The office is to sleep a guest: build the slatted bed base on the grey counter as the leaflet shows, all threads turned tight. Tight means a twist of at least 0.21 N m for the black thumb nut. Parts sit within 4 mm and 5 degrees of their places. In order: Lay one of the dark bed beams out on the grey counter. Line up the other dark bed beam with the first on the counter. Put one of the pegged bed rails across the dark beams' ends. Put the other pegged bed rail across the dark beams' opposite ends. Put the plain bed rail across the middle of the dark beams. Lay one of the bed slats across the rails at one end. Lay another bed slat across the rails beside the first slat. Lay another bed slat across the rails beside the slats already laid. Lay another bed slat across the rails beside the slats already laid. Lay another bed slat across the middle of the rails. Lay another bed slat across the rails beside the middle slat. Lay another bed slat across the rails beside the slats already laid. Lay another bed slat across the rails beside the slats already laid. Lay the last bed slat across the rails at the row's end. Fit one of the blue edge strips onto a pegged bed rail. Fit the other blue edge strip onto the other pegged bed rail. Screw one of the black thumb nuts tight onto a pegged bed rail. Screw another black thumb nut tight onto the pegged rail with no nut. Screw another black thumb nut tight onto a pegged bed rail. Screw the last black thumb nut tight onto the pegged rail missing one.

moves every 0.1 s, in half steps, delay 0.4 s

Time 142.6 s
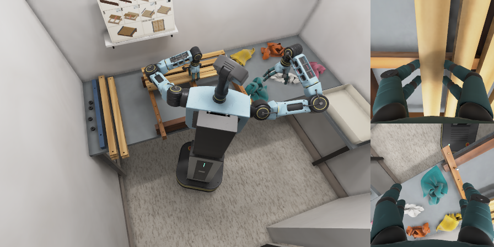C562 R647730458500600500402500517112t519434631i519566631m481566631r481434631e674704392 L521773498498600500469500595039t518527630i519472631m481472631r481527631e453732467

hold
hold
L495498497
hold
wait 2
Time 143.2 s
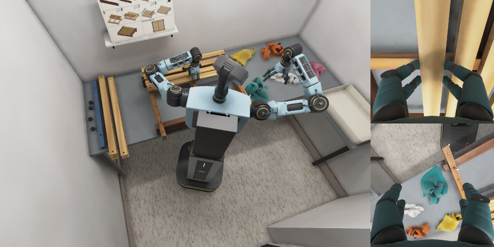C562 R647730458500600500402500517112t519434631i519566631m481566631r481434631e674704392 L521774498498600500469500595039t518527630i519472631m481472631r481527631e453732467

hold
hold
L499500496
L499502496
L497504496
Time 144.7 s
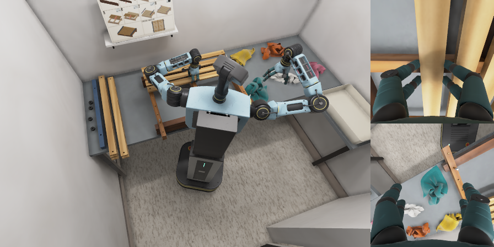C562 R647730458500600500402500517112t519434631i519566631m481566631r481434631e674704392 L520777497498600500469500595039t518527630i519472631m481472631r481527631e452733466

Lt500495499i500509498m500509498r500492498
Lt500501500i500499500m500499500r500501500
Lt500503500i500497500m500497500r500503500
Lt500504500i500495500m500495500r500504500
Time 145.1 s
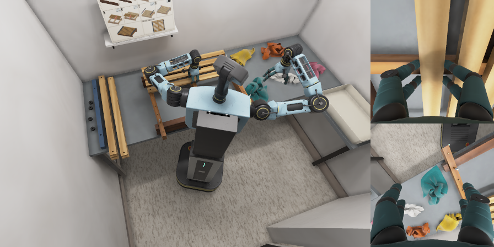C562 R647730458500600500402500517112t519434631i519566631m481566631r481434631e674704392 L520779497499600500469500595039t518527630i519472631m481472631r481527631e452734466

Lt500506500i500494500m500494500r500506500
Lm500494500r500507500
Li500498501m500494501r500507501
Lt500502501r500506501
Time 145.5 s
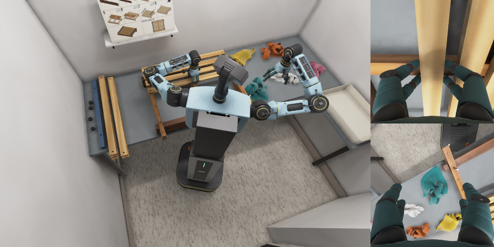C562 R647730458500600500402500517112t519434631i519566631m481566631r481434631e674704392 L520779497500600500469500595042t518529630i519471631m481471631r481529631e451734465

hold
hold
hold
L498480498t500499500i500499500m500499500
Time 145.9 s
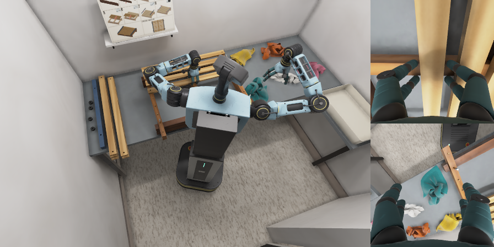C562 R647730458500600500402500517112t519434631i519566631m481566631r481434631e674704392 L520779497500600500469500595053t518535630i519465631m481465631r481534631e451734465

L496458499r500501500
L485436494500496500500m500501500r500499500
L468432488500490500500m500502500r500497500
L438436475500480500500
L406444465500472500500
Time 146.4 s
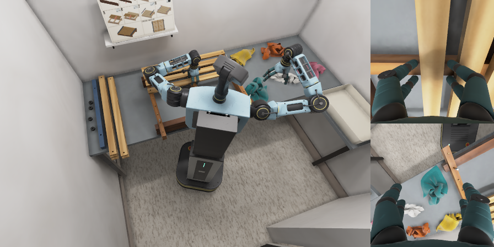C562 R647730458500600500402500517112t519434631i519566631m481566631r481434631e674704392 L520779497500600500469500595054t518535631i519465631m481463632r481538631e451734465

L381458459500466500500
L368474454500464500500
L364486451498462500500
L363496449498462500500
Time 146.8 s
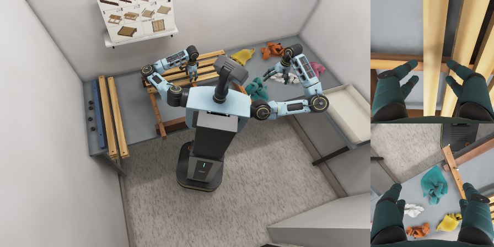C562 R648730458500600500402500517112t519434631i519566631m481566631r481434631e674704392 L515768495500600500463500593054t518535631i519465631m481464632r481536631e448730464

L361500449498462502500
L361506449498464502500
L363508449498464502500e464428352
L363510447498464502500e483432357
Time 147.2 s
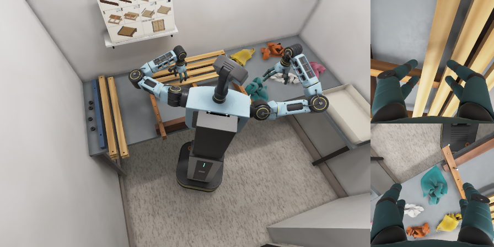C562 R647730458500600500402500517112t519434631i519566631m481566631r481434631e674704392 L494763488501600501445500583054t518535631i519465631m481464632r481535631e433724448

L365512447498462500500e496442361
L365514449500462500500
L365516449500462502500
L365518447500462502500
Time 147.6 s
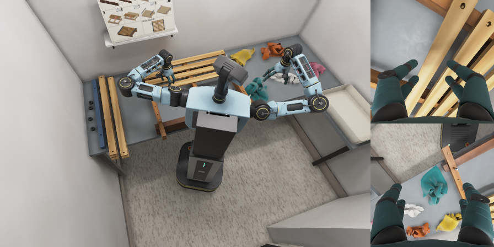C562 R647730458500600500402500517112t519434631i519566631m481566631r481434631e674704392 L472764480501600500429500570054t518535631i519465631m481464632r481535631e423713424

L367518446500464502500
L367520446500464502500
L367522446500462502500
L367526444498462502500e518492455
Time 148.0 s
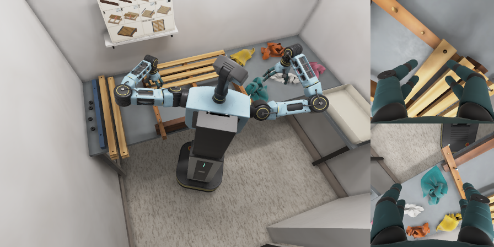C562 R647730458500600500402500517112t519434631i519566631m481566631r481434631e674704392 L450767472501600500416501554054t518535631i519465631m481464632r481535631e423704402

L369528444498462502500e513500466
L369530444498462502500
L369532446500462502500
L369534446500462502500
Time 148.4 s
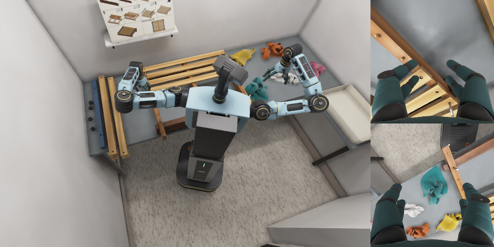C562 R647730458500600500402500517112t519434631i519566631m481566631r481434631e674704392 L431770465501600500407501538054t518535631i519465631m481464632r481535631e428699390

L369534448500462502500
L369536448498462502500
L372536450498462502500
L370538452498462502500
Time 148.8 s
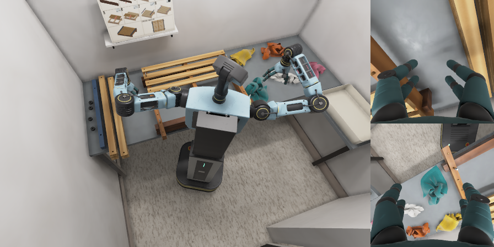C562 R647730458500600500402500517112t519434631i519566631m481566631r481434631e674704392 L410775456501600500401501517054t518535631i519465631m481464632r481535631e429699385

L372536454498462502500
L377534457499464504500
L394530463501468504500
L417524472501476504500
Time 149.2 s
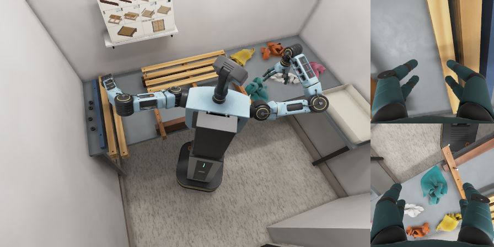C562 R647730458500600500402500517112t519434631i519566631m481566631r481434631e674704392 L386781446501600500400501493054t518535631i519465631m481464632r481535631e428702387

L449522485500484502500
L475520494
L492516501
L498512502
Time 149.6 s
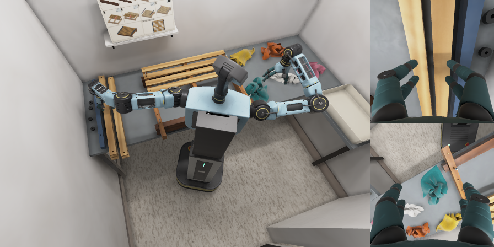C562 R647730458500600500402500517112t519434631i519566631m481566631r481434631e674704392 L367787439501600500404501473054t518535631i519465631m481464632r481535631e425707394

hold
L502502500
hold
hold
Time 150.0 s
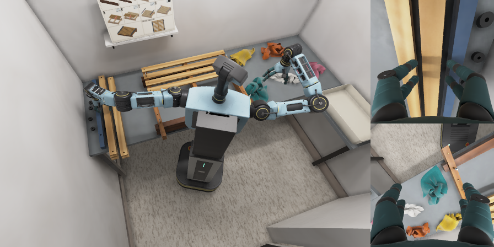C562 R647730458500600500402500517112t519434631i519566631m481566631r481434631e674704392 L362790437501600500405501469054t518535631i519465631m481464632r481535631e423711399

hold
hold
hold
L502498500
L504498499
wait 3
L502512500
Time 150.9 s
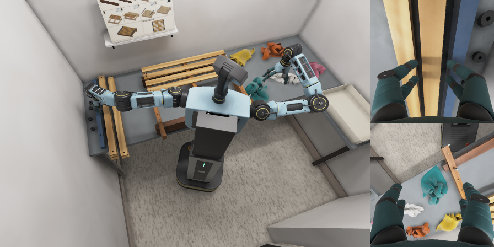C562 R647730458500600500402500517112t519434631i519566631m481566631r481434631e674704392 L362791438500600500405500469054t518535631i519465631m481464632r481535631e423711399

L504526499
L504538499
L502540500
L502528500
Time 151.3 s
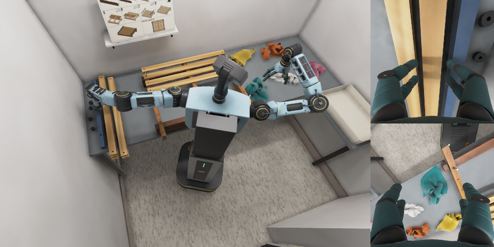C562 R647730458500600500402500517112t519434631i519566631m481566631r481434631e674704392 L362791438500600500405500469054t518535631i519465631m481464632r481535631e423711399

hold
hold
Lt500495500i500506500m500506500r500494500
Li500510500m500511500r500490500
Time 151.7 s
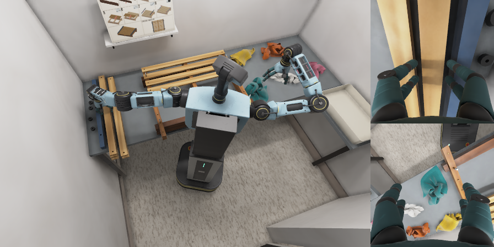C562 R647730458500600500402500517112t519434631i519566631m481566631r481434631e674704392 L362797438500600500405500469054t518535631i519465631m481464632r481535631e423713400

Lt500495500i500505500m500505500r500495500
Lt500495500i500506500m500506500
Lt500499499i500501499m500502499r500499499
Lt500489497i500519495m500520494r500481495
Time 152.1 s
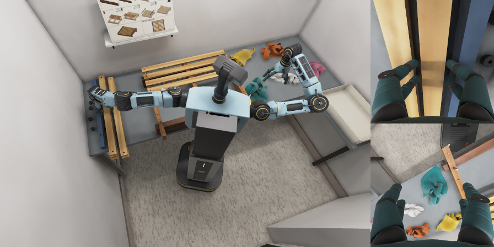C562 R647730458500600500402500517112t519434631i519566631m481566631r481434631e674704392 L362798438500600500405500469049t518532631i519467631m481467632r481533631e423714401

Lt500478493i500534487m500534486r500465487
Lt500472490i500541480m500542479r500458480
Lt500474491i500539481m500540481r500460481
Lt500476491i500537482m500538482r500462482
Lt500477492i500536484m500536484r500464484
Lt500478493i500534485m500535485r500465485
Lt500479493
Lm500534485r500466486
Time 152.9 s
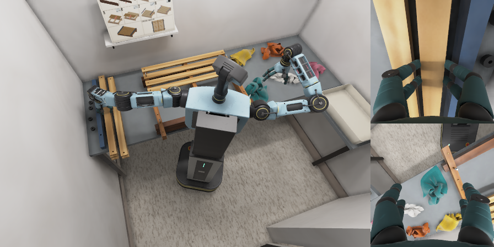C562 R647730458500600500402500517112t519434631i519566631m481566631r481434631e674704392 L362798438500600500405500469038t518528630i519473631m481473631r481528631e423714401

Li500533486m500534486r500467486
L504486497
L510464499500502500500
L528438498500508500500
L554414498500514500500
L581400498500522502500
L601396502500526500500
L614400506500530500500
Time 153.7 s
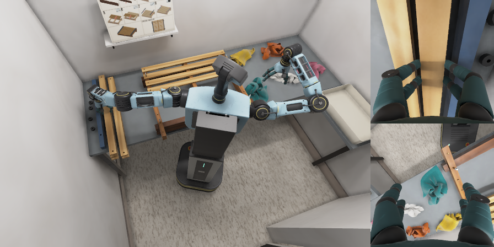C562 R647730458500600500402500517112t519434631i519566631m481566631r481434631e674704392 L363795438500600500405500469039t518528630i519473631m481473631r481528631e423713400

L621408511500532498500
L624418517500534498500
L627426524500536498500
L630434534500536498500
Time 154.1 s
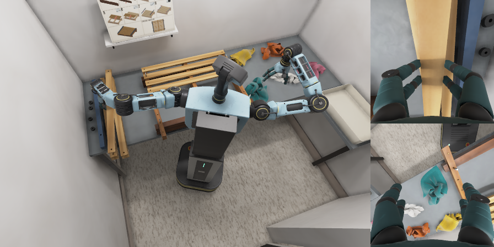C562 R647730458500600500402500517112t519434631i519566631m481566631r481434631e674704392 L375780438499600500402499480039t518528630i519473631m481473631r481528631e427704388

L631444542500536498500
L633456552500538498500
L632466560500538498500
L631476568500538498500
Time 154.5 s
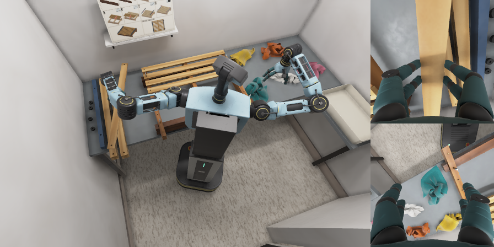C562 R647730458500600500402500517112t519434631i519566631m481566631r481434631e674704392 L395767441499600500400499499039t518528630i519473631m481473631r481528631e434696379

L628482574500536498500
L628488576499536496500
L628492576499536496500
L630494574499538496500
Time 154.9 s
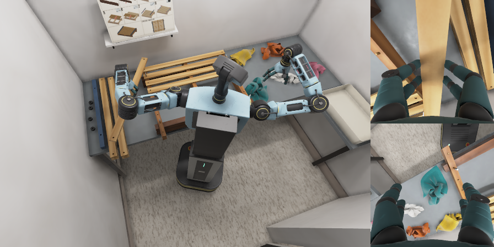C562 R647730458500600500402500517112t519434631i519566631m481566631r481434631e674704392 L416760450498600499402498520039t518528630i519473631m481473631r481528631e436692377

L633494570502538498500
L636492563502538498500
L640490557502538498500
L642490548502538498500
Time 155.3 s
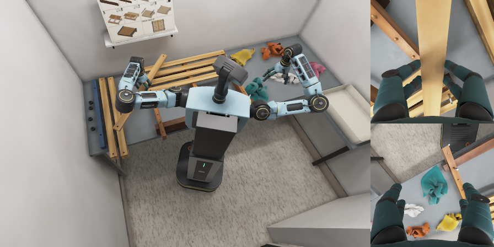C562 R647730458500600500402500517112t519434631i519566631m481566631r481434631e674704392 L436758463498600499408499539039t518528630i519473631m481473631r481528631e431693386

L643490540500538498500t500480494
L646492531500538498500
L647496525500538498500
L648504519501538496500e552622666
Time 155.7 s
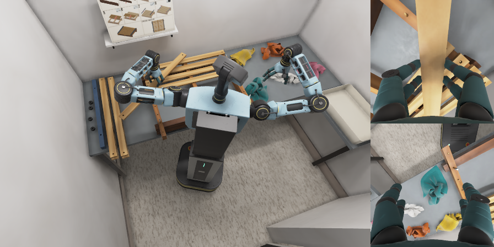C562 R647730458500600500402500517112t519434631i519566631m481566631r481434631e674704392 L455757472498600499416499555039t518528630i519473631m481473631r481528631e425698403

L647512513501538496500e575608655
L647524507500538498500e583578638
L644534503500540498500e590546622
L641544500500538498500e590518606
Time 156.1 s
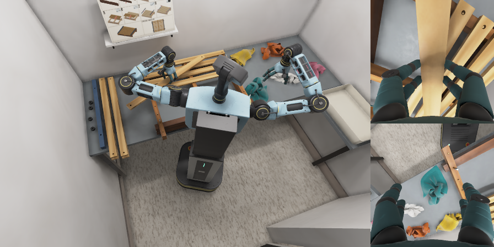C562 R647730458500600500402500517112t519434631i519566631m481566631r481434631e674704392 L481756479498600499432499573039t518528630i519473631m481473631r481528631e424713428

L635550499500538500500e586504593
L619552495500532500500e582504575
L596548494500528498500e573508556
L566540495502518498500
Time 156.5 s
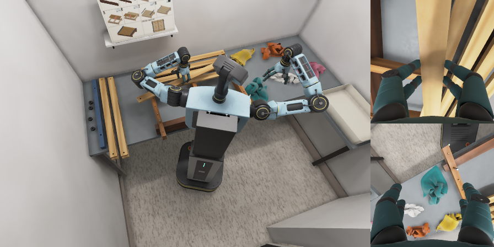C562 R647730458500600500402500517112t519434631i519566631m481566631r481434631e674704392 L504761481499600499449500586039t518528630i519473631m481473631r481528631e436728452

L536532495
L514522496
L502516498500502498500
hold
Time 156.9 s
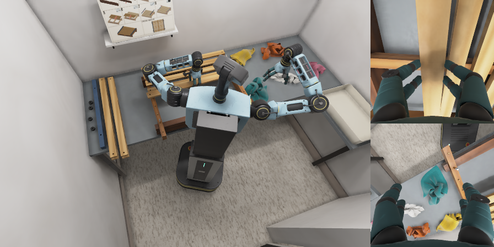C562 R648730458500600500402500517112t519434631i519566631m481566631r481434631e674704392 L523769481498600499465500594039t518528630i519473631m481473631r481528631e450730465

hold
hold
hold
hold
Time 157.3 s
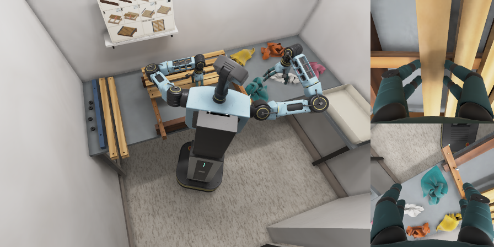C562 R647730458500600500402500517112t519434631i519566631m481566631r481434631e674704392 L527773481498600499468500595039t518528630i519473631m481473631r481528631e454731467

hold
L496498499
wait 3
L495500497
L493502497
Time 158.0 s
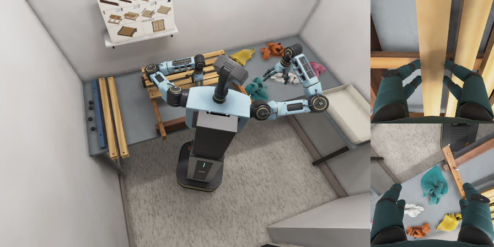C562 R647730458500600500402500517112t519434631i519566631m481566631r481434631e674704392 L527773481499600499469501595039t518528630i519473631m481473631r481528631e453732467

L493504497
L495504497
L498506498
L498508498
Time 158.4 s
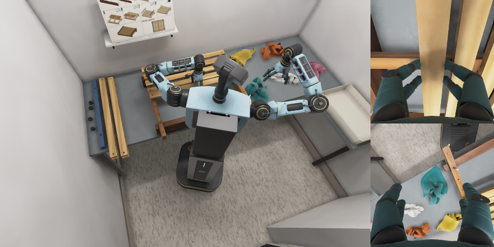C562 R647730458500600500402500517112t519434631i519566631m481566631r481434631e674704392 L526773481499600499469501595039t518528630i519473631m481473631r481528631e453732467

L500510498
L499512496
L499512496
L499512496
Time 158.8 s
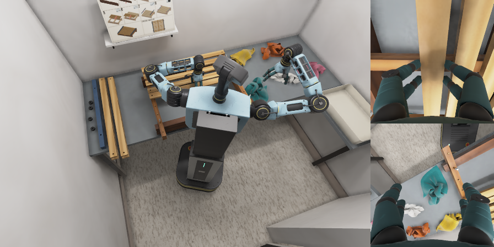C562 R647730458500600500402500517112t519434631i519566631m481566631r481434631e674704392 L526775480499600499469501595039t518528630i519473631m481473631r481528631e452732466

L498512498
L498510498
L498510498502500498500
L498510498t500485496i500526491m500526491r500474491
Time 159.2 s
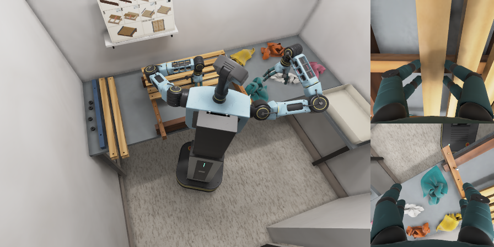C562 R647730458500600500402500517112t519434631i519566631m481566631r481434631e674704392 L526777480499600499469501595039t518528630i519473631m481473631r481528631e452733466

L498508498501500496500t500495499i500509498m500509498r500491498
Lt500501500i500499500m500499500r500501500
Lt500503500i500497500m500497500r500503500
Lt500505500i500495500m500495500r500504500
